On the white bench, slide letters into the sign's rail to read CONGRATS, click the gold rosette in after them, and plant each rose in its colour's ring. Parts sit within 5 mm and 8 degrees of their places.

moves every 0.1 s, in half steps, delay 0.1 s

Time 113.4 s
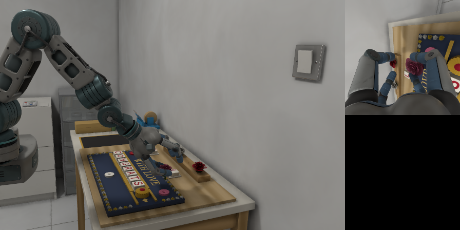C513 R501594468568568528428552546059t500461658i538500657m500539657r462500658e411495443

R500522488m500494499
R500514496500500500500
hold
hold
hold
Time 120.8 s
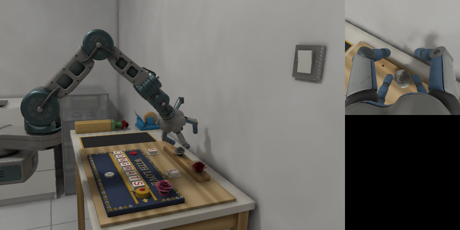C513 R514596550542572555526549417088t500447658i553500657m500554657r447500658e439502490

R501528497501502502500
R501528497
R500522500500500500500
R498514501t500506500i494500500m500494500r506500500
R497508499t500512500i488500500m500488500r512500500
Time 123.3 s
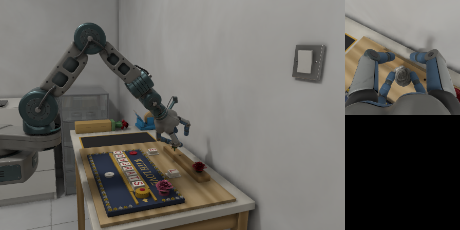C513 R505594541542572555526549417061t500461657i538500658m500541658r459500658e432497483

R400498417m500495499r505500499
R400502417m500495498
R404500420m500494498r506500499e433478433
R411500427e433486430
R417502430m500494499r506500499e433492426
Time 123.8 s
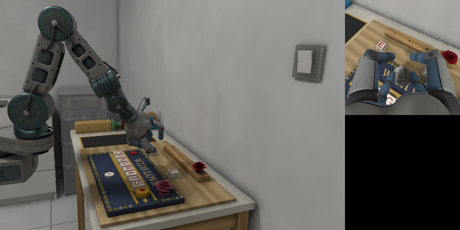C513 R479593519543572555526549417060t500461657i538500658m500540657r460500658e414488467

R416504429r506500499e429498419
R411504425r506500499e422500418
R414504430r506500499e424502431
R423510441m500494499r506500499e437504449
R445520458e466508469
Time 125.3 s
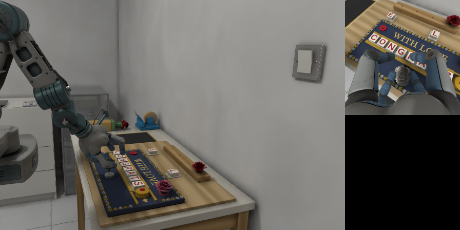C513 R449599494542572555526549417058t500461657i538500658m500538657r463500657e392490443

R500506500
R500514500r503500499
R500518500e509512499
R498518501e507512500
R498514501
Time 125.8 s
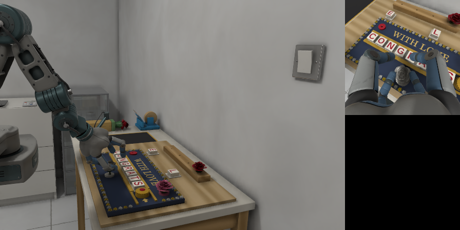C513 R449602494542572555526549417058t500461657i538500658m500538657r462500657e393493443

R502508499m500497499r503500500
R502506499
R500502500r502500500
hold
hold
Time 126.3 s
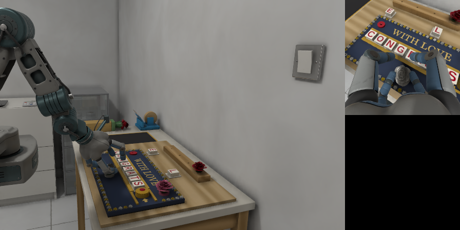C513 R449605494542572555526549417057t500461657i538500658m500538657r462500658e395494443

R501498502t500496500i504500500m500502499r498500499
R502496503t500494500i506500500m500505499r496500499
R503494505t500492500i509500500m500510499r491500499
R503494505t500495500i505500500m500507500r493500500
R503492505t500491500i510500500m500511501r489500500
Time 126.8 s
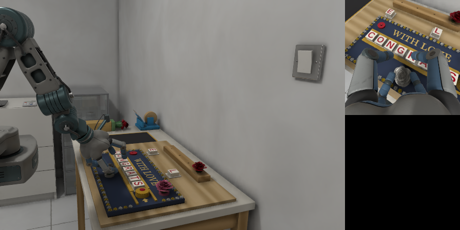C513 R449604495542572555526549417068t500455657i544500658m500543656r457500657e394494444

R503492505
hold
R501498502
hold
hold
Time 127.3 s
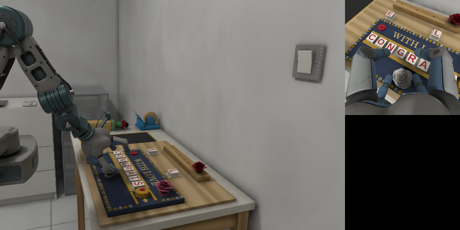C513 R450602495542572555526549417088t500447657i553500658m500553657r447500657e394493444

R500488500
R504472500e466494494
R520458502e458492492
R541452506500504500500
R576462511500508500500
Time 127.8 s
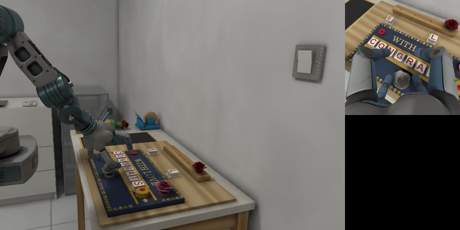C513 R453596496542572555525549417088t500447657i553500658m500553657r447500657e388492443

R609478515500512500500
R624490517500512500500
R625492519500512500500
R627496518500514500500
R626498516501514497500
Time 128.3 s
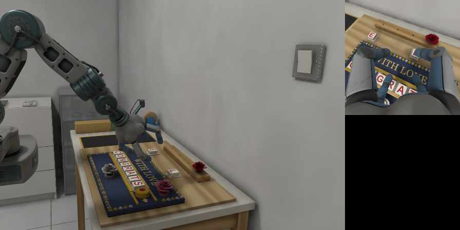C513 R482591500546573551516549414088t500447657i553500658m500553657r447500657e401495447

R624500517501512497500
R624498517499512498500e577540529
R625500519499512498500e576544530
R622502518501512497500e576546530
R609508515501510497500e572546527
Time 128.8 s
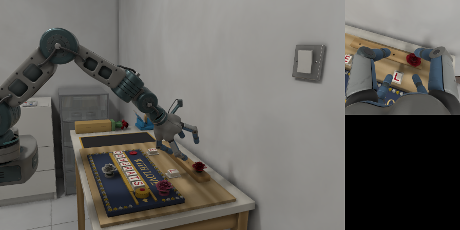C513 R515591504552573545507549413088t500447657i553500658m500553657r447500657e422504454

R589512513
R558518508499504498500
R534524503
R514518501
R504510500
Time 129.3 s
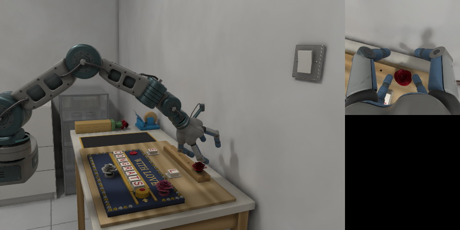C513 R533595507554573543504549413088t500447657i553500658m500553657r447500657e437514460

R500504500
hold
hold
hold
R500508500502500499500
R499518498
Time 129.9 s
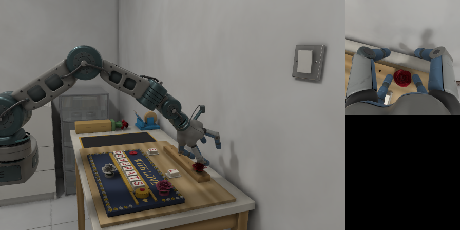C513 R533596507554572543504549413088t500447657i553500658m500553657r447500657e438515460

R499526498
R500528500500502500500
R498524501
R498516501t500506500i494500500m500494500r506500501
R499510498t500512500i488500500m500488500r512500501
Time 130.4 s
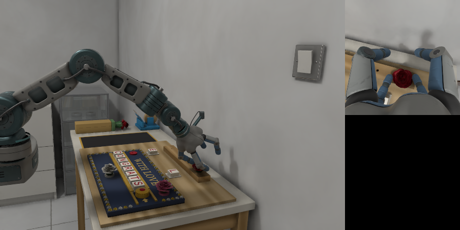C513 R533602507555572543503549413088t500447657i553500658m500553657r447500657e439517460

R498506497t500512500i488500500m500488500r512500500
R495504496t500503499i495500499m500495499r505500499
R494504497t500510497i482500495m500482495r518500495
R495506496t500520493i468500487m500466487r534500487
R496506498t500527489i460500479m500455478r545500478
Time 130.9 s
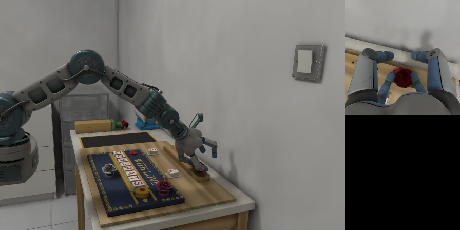C513 R532604506555572543503549413065t500459656i539500657m500543657r457500657e439518460

R496504498t500516493i476500487m500461481r539500481
Rt500484507i524500511m500500501r500500501
Rm500503503r496500503
Rr494500503
Rm500503502r495500502
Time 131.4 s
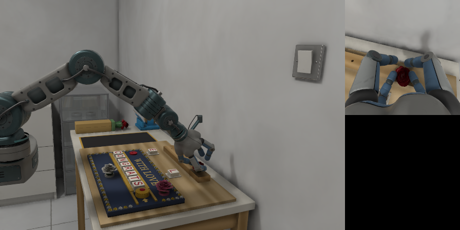C513 R531605505555572543503549413052t500467656i527500654m500537657r464500656e439518460

Rm500501500r499500500
R500498500m500499499
R500488500
R498474501
R489458509r502500500
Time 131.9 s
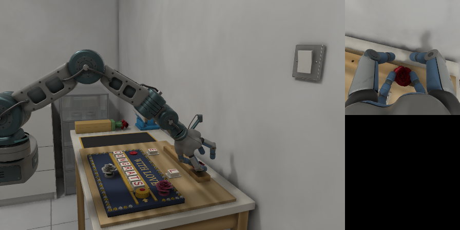C513 R532604506555572543503549413059t500462657i538500657m500539658r460500658e439517459

R473448518
R443456538m500498500r503500499e451460511
R413474558m500497500e438458520
R396490568r504500499e435462527
R395496569m500495499e436460529
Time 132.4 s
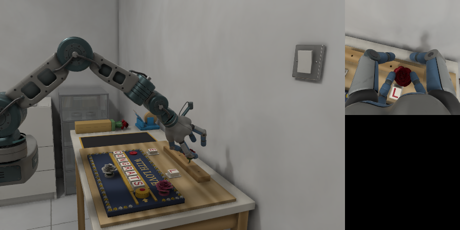C513 R520593513555572543503550413061t500462657i538500658m500541658r459500658e428508462

R395498566r505500499e441464530
R395500569m500495499e445472533
R396500571m500494499r505500499
R395500569m500494498r505500498
R395502569r506500498
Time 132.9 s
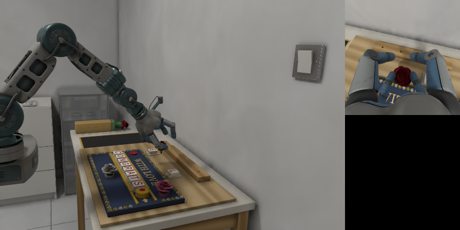C513 R492593532555571543503550413060t500461657i538500658m500540658r460500658e412499470

R396504568m500494498
R408508561
R425514549500500500500
R452522533
R475528517r506500499
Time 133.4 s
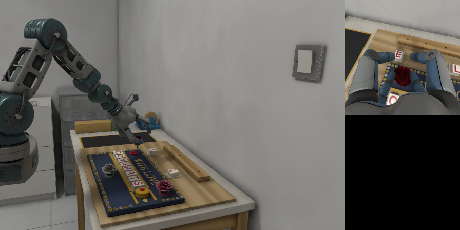C513 R467594548555571543503550413058t500461657i538500658m500539657r461500657e402496479

R491524505
R498512501m500495499
R500506500
hold
Rr504500500
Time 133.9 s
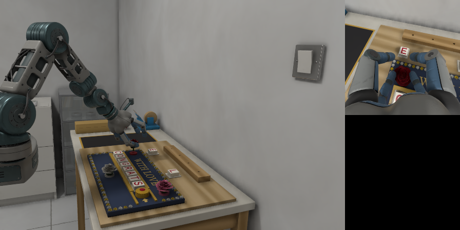C513 R463599550555572543503550413058t500461657i538500658m500538657r462500657e402498483

hold
hold
hold
R501500502m500496500
R499502503500498500500r503500499
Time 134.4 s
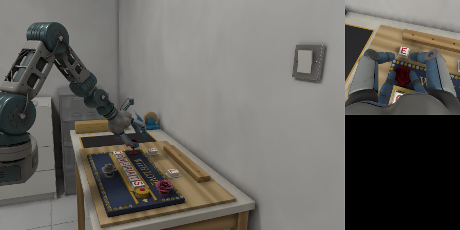C513 R463599550555572543503550413057t500461657i538500658m500538657r462500658e402498483

R499504503
R498508501
R498512501m500497499
R500518500
R500518500r503500498
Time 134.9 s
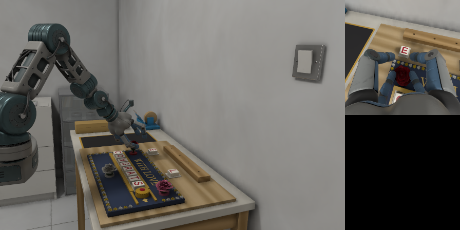C513 R463601551555571544504550413057t500461657i538500658m500538658r462500658e402499484

R500514500
R500508500m500498499
R500506500r502500499
hold
hold
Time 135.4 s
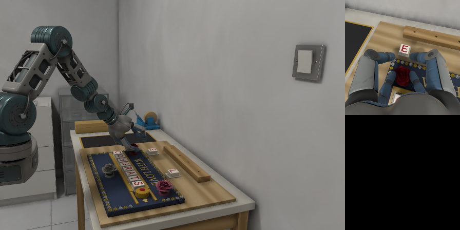C513 R463604551555572544504550413058t500461657i538500658m500538657r462500657e403501486

Rm500498499r502500500
hold
Rt500496500i504500500m500502499r498500500
R501498502m500503499r498500500
R504496502t500495500i506500500m500506500r495500500
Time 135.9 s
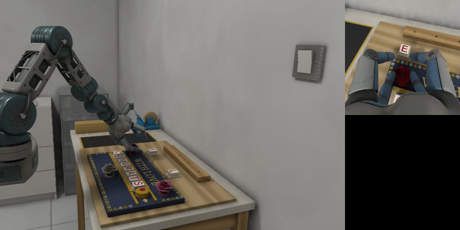C513 R463604551555572544504550413061t500459657i540500658m500539657r461500657e403501486

R505494504t500494500i507500500m500509500r491500500
R505494504t500495500i506500500m500507501r493500500
R504492502t500491500i509500500m500510501r490500500
R504492502
Rm500505500
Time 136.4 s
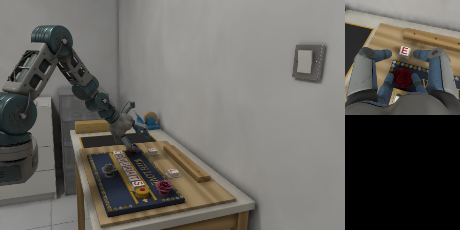C513 R464603552555571544504550413082t500449657i550500658m500550658r450500657e404500486

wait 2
Ri501500500
R500498500
R500488500
R500474500
R499452498e483484471
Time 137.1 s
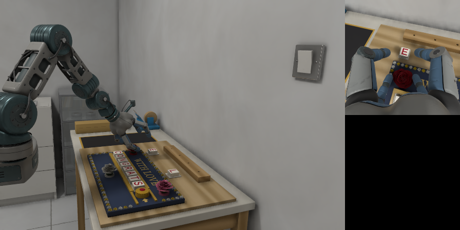C513 R464601552555572544504550413088t500447657i553500658m500554657r447500657e403500485

R495434496t500494500i506500500m500506500r494500500
R483412487t500482500i518500500m500518500r482500500
R473402479t500472500i529500500m500528500r471500500
R465398472t500468500i530500501m500530501r470500501
R461402470i524500499m500524499r477500499
